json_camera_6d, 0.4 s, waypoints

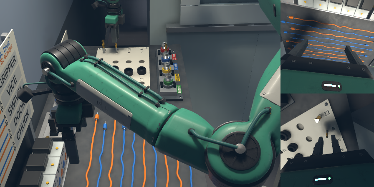R -111 -249 1583, 2 81 59, 26 -57 78, 24. L -143 106 812, 3 81 59, 1 -59 81, 110. Base. Camera 1676, -2 -81 -59
{"right": {"position": [-0.111, -0.249, 1.583], "rotation": [-0.965, -0.138, 0.222, 0.260, -0.570, 0.779], "gripper": 0.024}, "left": {"position": [-0.143, 0.106, 0.812], "rotation": [-1.000, 0.015, 0.023, 0.010, -0.586, 0.810], "gripper": 0.110}, "base": [0.000, 0.000, 0.000]}

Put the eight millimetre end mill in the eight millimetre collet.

{"right": {"position": [-0.111, -0.214, 1.609], "rotation": [-0.965, -0.138, 0.222, 0.260, -0.571, 0.778], "gripper": 0.024}, "left": {"position": [-0.144, 0.107, 0.812], "rotation": [-1.000, 0.015, 0.024, 0.010, -0.586, 0.810], "gripper": 0.110}, "base": [0.000, 0.000, 0.000]}
